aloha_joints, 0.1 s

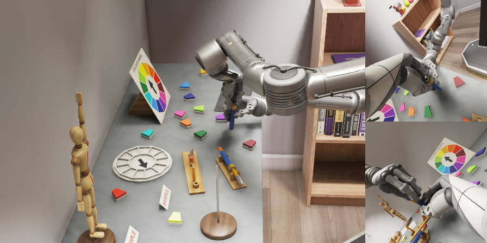R joints 7 3 -24 100 48 -11 48, 639 18 103, 32 95 7, 94 -32 9, 8, tips 16 35 135, 25 59 135, 6 60 135, -11 59 131. L joints 74 37 -68 86 109 -68 -59, 640 24 140, 5 2 -100, 41 91 4, 10, tips 16 -38 134, 26 -68 136, 7 -60 133, -11 -45 61. Torso joints 762. Base. Camera 400 1544 1025, 22 -82 -52, -97 -23 -5
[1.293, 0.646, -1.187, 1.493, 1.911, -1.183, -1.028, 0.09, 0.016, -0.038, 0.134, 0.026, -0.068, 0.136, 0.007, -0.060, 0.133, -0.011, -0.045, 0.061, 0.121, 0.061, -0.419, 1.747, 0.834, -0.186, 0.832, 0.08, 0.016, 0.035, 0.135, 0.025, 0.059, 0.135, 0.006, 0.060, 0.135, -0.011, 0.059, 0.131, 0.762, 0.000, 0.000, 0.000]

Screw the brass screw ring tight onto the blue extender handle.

[1.316, 0.568, -1.161, 1.359, 1.980, -1.374, -1.282, 0.00, 0.016, -0.046, 0.131, 0.025, -0.060, 0.133, 0.007, -0.061, 0.134, -0.011, -0.046, 0.061, 0.122, 0.064, -0.421, 1.749, 0.835, -0.189, 0.833, 0.00, 0.011, 0.062, 0.124, 0.023, 0.048, 0.131, 0.006, 0.056, 0.133, -0.011, 0.056, 0.129, 0.762, 0.000, 0.000, 0.000]
